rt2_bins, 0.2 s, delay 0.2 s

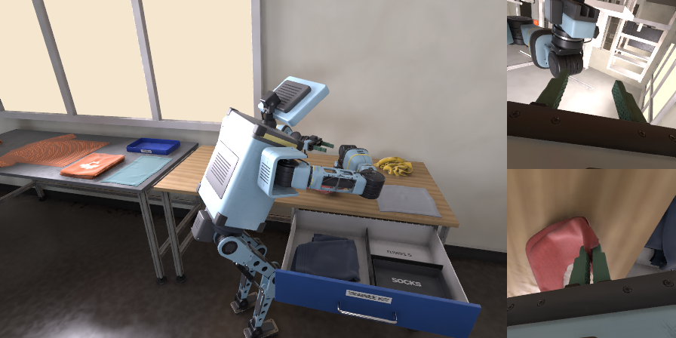R 479 -94 262, -4 17 -98, -28 -95 -15, 6. L 492 28 431, 36 -93 0, 93 36 0, 65. Base. Camera -472 -1144 1031, 36 82 -44, 91 -42 -3

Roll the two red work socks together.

0 134 130 150 129 136 104 239 128 128 128 128 128 128 105 128 128 128
